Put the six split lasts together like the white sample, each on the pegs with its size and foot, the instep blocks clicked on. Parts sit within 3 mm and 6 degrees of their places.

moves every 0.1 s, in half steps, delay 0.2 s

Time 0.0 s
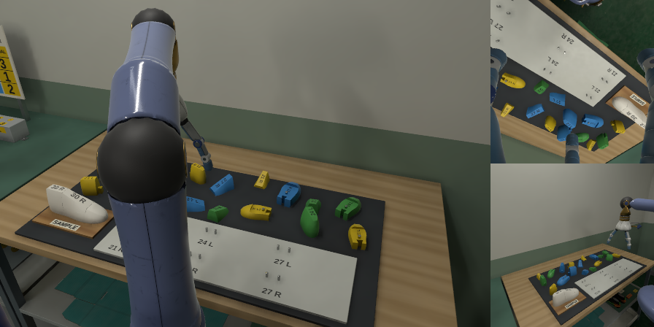C532 R461604420500600500403500526142t500418647i571541647m429541647e470558341

hold
R500496500
R500484500e500484500
R500468500e500466500
R500456500e500456500
R500446500e499456502
R500446500e499456502
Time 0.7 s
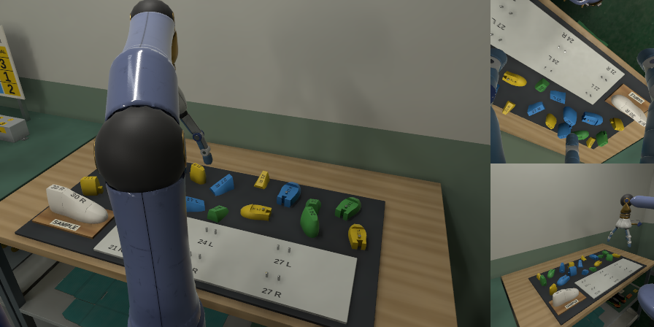C532 R461599420500600500403500526142t500418647i571541647m429541647e470555341

R500450500e499456502
R500458500e500456500
R500460500e500456500
R500456500e500456500
R500456500e500456500
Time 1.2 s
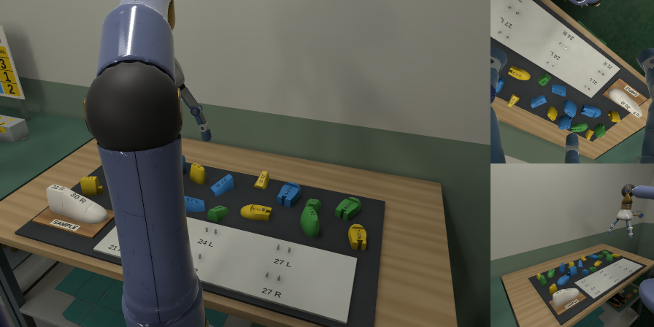C532 R460587420500600500403500526142t500418647i571541647m429541647e470543341

R500460500e501456498
R500472500e501458496
R500486500e501476496
hold
hold
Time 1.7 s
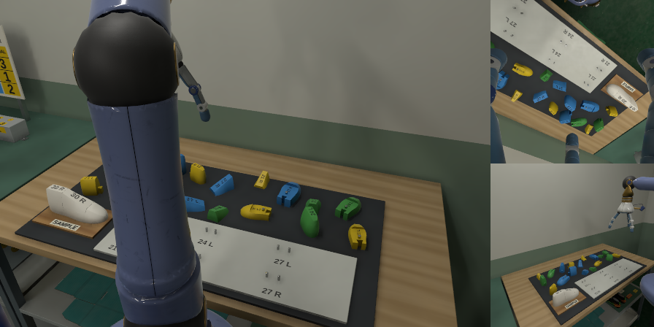C532 R460577420500600500403500526142t500418647i571541647m429541647e470532341

hold
hold
hold
B503507498
B508519493
R497500503 B514532487
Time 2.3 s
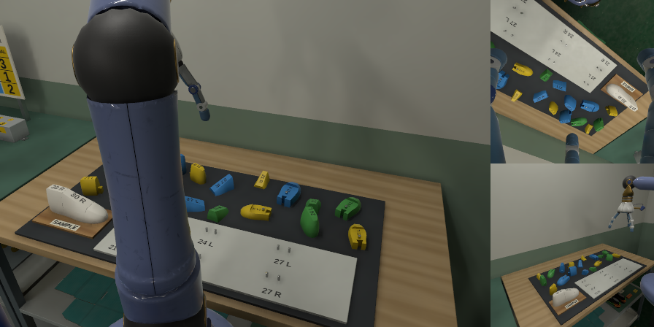C532 R460577420500600500403500526142t500418647i571541647m429541647e470531341

B520543483
B523550481
B524552480
B523551481
B521546483
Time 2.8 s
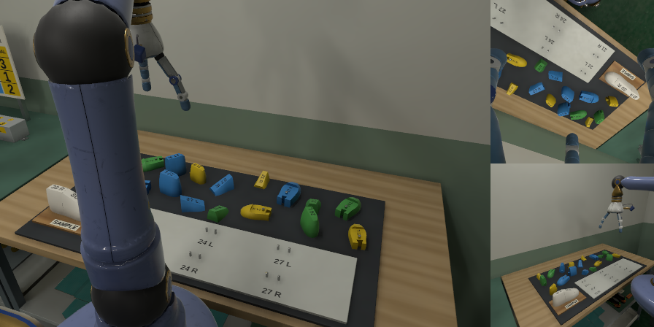C532 R449577435500600500405500531142t500418647i571541647m429541647e456531353

B516535487
B510522491
hold
hold
hold
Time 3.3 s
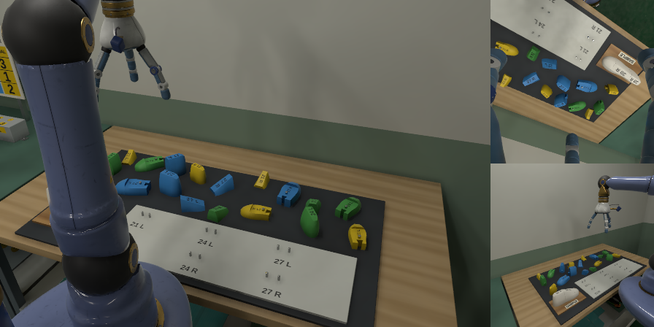C532 R439577448500600500407500536142t500418647i571541647m429541647e441531368

hold
R490514509500498500500
R481534517500496500500
R463562534500494500500
R444586551500492500500t500503500i498499500m502499500
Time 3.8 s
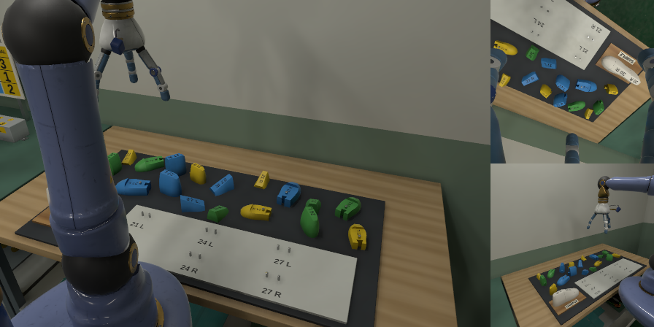C532 R438579449500600500406500535142t500418647i571541647m429541647e440531369

R429600564500488500500t500508500i493496500m507496500
R422606573502486501500t500512500i490494500m510494500
R419608576502486501500t500511500i491495500m510495500
R417606575502486501500t500508500i491495500m509495500
R417606575504486501500t500506500i491495500m509495500
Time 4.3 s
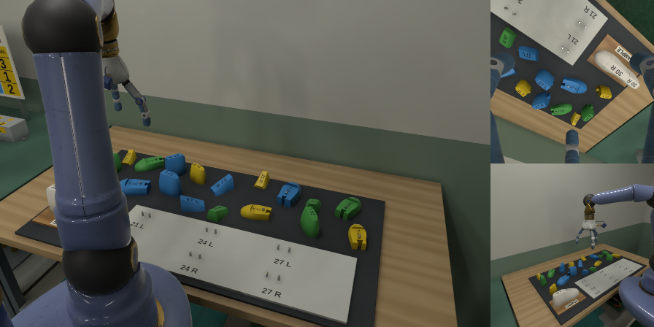C532 R422603464501600499403501525128t500428647i562536647m438536647e438533383

R416608577504486501500t500505500i491495500m509494500
R417606575503486503500t500505500i491495500m509495500
R417608575501486503500t500506500i491495500m509495500
R416608577504486501500t500507500i491494500m510495500
R419606576504486501500t500508500i490494500m510494500
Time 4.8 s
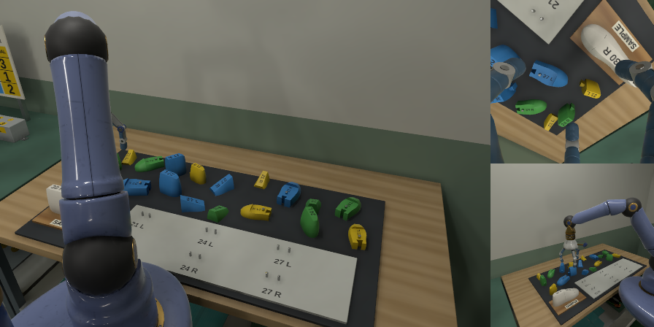C532 R400631484500600499401501513101t500438647i550529647m451528647e431545409

R425604569504488501500t500508500i490494500m510494500
R435598560504490501500t500508500i490494500m510494500
R453574543504492501500t500508500i489494500m511494500
R472550526504494501500t500509500i495497500m505497500
R489522513t500512500i495497500m505497500
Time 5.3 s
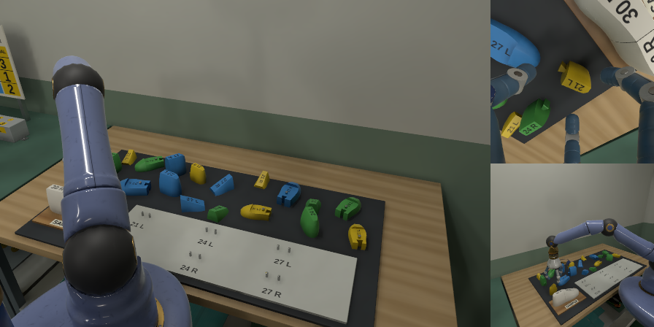C532 R381658501501600499400501502072t500450647i536520647m465520647e418571431

R496506505t500512500i497498500
Rt500503499i495497498m505497498
Rt500510497i484491495m515491495
Rt500502500i498499500m501499500
Rt500510498i492495497m508495497
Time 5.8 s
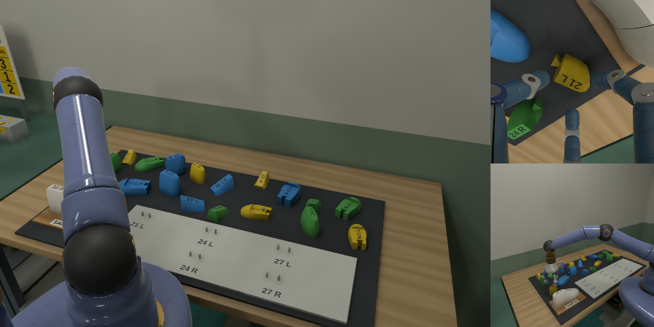C532 R379662503500600500400500500051t500463647i528516646m473516646e415578434

Rt500500501i507504502m493504502
hold
hold
R502510501
R501522503
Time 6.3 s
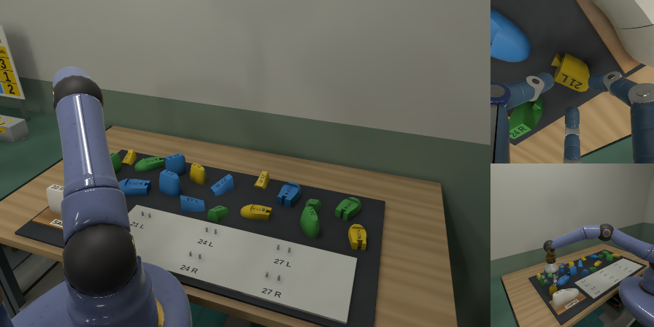C532 R379662504500600500400500500045t500468646i526515646m474515646e415577434

R501542503498502499500i501501500
R499552502t500502500i498499500m502499500
R499548502t500504500i496498500m504498500
R500532500t500504500
R500516500t500504500i496498500m504498500
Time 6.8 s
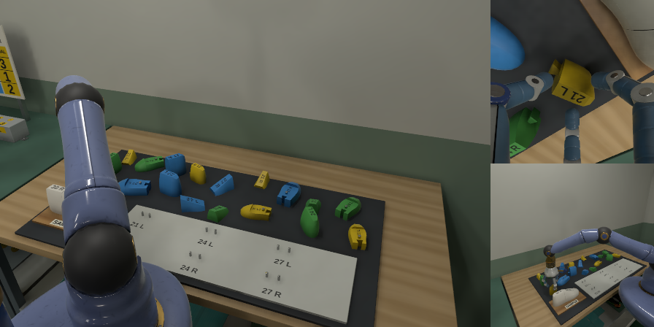C532 R379671504501600499400501501046t500469646i527516646m473516646e414582436

Rt500504500i496498500m504498500
Rt500504500i496498500m504498500
Rt500499500i496498500m504498500
Rt500501500i500499500m500499500
Rt500504498i496498498m504498498
Rt500508497i492495496m508495496
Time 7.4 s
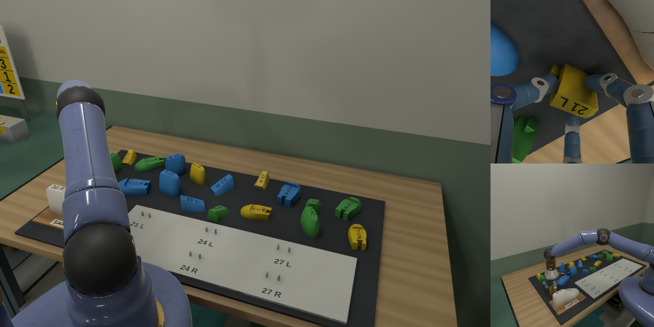C532 R379675504501600499400501501035t500473647i522512647m478512647e414584437

R502498501t500507498
R502490501i492496497
R500480500
R501464498m508496497
R501454498
R500458500
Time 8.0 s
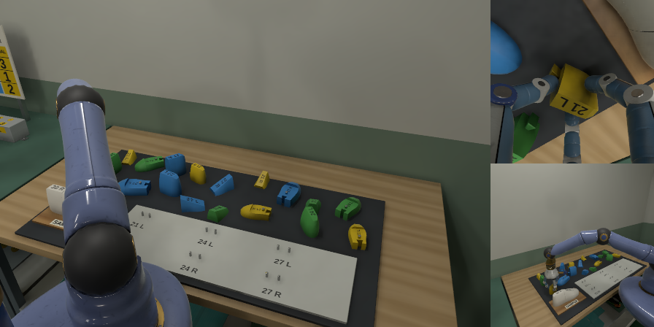C532 R379673504501600499400501501033t500475646i521512646m479512646e414583436

R500472500
R500486500
hold
hold
hold
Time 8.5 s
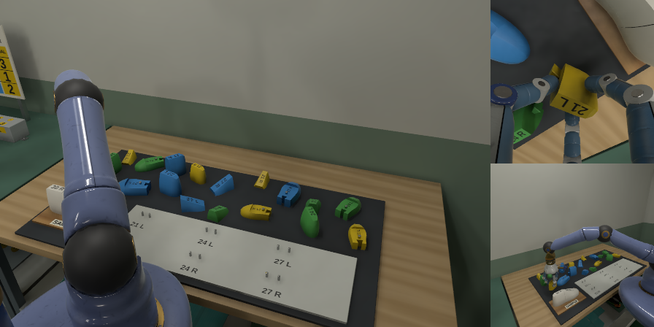C532 R379665504501600500400501501033t500475646i521512646m479512646e415579435

hold
R513500492500504500500
R529498483501506498500
R557496469500512500500
R580498453500516500500
R598498443500518500500e547422457
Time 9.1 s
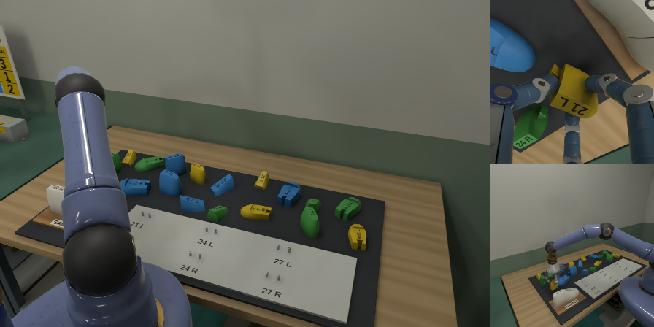C532 R383665502501600500400501504033t500475646i521512646m479512646e416576434

R606496437500520500500
R609496436500522500500
R608496438499522497500
R602498442499520497500
R592498447498518499500
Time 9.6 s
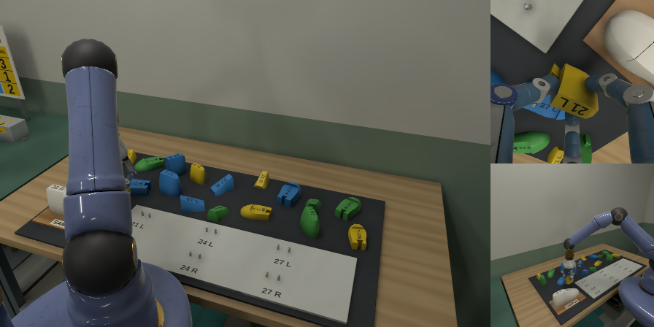C532 R409664486500600501403500522033t500475646i521512646m479512646e429557423

R569498460498514499500
R542498476498508499500i492497497m508497497
R518498489
hold
hold
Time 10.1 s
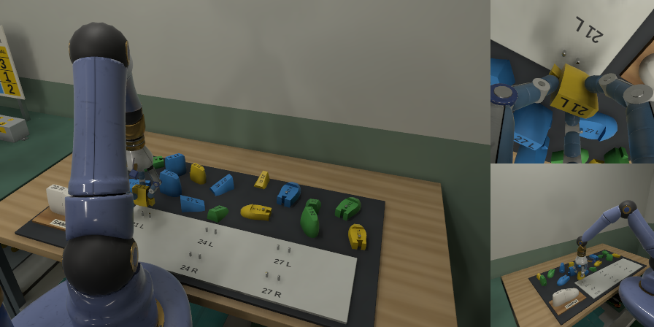C532 R427664476501600501406500534033t500475646i521512646m479512646e438548414

hold
R503502497
R506506489
R508508484500502500500
R508510482
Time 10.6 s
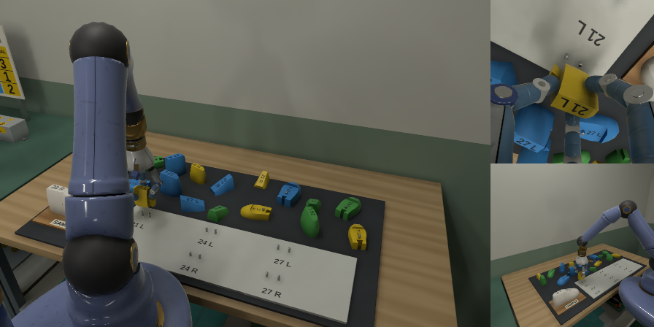C532 R428664475501600500406501534033t500475646i521512646m479512646e438548414

R508510484
R506510487
R503508492502500501500
R502508494
R501508498
